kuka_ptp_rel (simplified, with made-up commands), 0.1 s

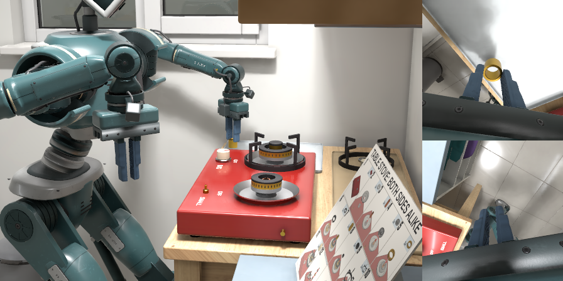R joints 89 89 -70 120 -80 106 -107, 328 -402 237, 1 0 -100, -65 -76 0, 12. L joints 85 115 -102 115 -95 74 -126, 225 536 62, -1 0 -100, 80 -59 -1, 28. Torso joints 325. Base. Camera 856 -1412 602, -33 91 -26, 94 34 -1

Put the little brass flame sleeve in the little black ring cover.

R: PTP_REL {A1 -0.11, A2 0.07, A3 -0.11, A4 0.04, A5 -0.09, A6 -0.20, A7 -0.06}
L: PTP_REL {A1 2.27, A2 -0.33, A3 2.40, A4 2.19, A5 0.92, A6 4.53, A7 2.39}
L: GRIP(23.6)
SET_torso({t1 1.0})
